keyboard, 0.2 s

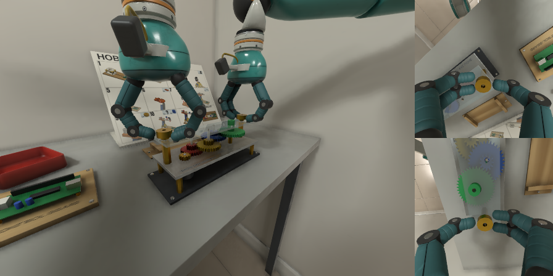R 85 77 338, 0 100 1, -63 -1 78, 26, tips 0 -22 129, 12 21 131, -12 21 130. L -69 76 207, 0 100 -1, -100 0 -2, 27, tips 0 22 130, 12 -22 130, -12 -21 130. Base. Camera 941, 0 34 94, 100 0 0

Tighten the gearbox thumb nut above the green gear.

R> x7 thumb 0 4 0 index 0 -5 0 middle 0 -4 0 L> x8 thumb 0 -4 0 index 0 5 0 middle 0 5 0
